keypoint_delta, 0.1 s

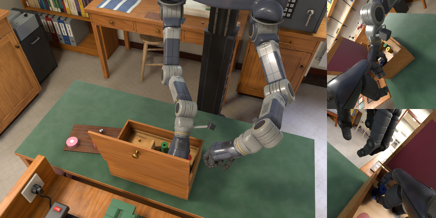R 54 935 520, -5 98 -19, -20 -20 -96, 21, tips 14 28 124, 23 63 125, 6 65 125, -10 43 56, -22 42 51. L 178 853 493, -7 98 -19, 93 0 -35, 30, tips 15 -24 124, 24 -70 126, 6 -69 125, -10 -40 66, -22 -39 60. Base. Camera 1040, -1 75 67, 100 2 0

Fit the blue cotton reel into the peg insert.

R500502500497496487502502514t501503499i500498500m500497500r500500500l500500500 L500500500496500501504500498t500500500m500501500r500500500l500500500 B500500500
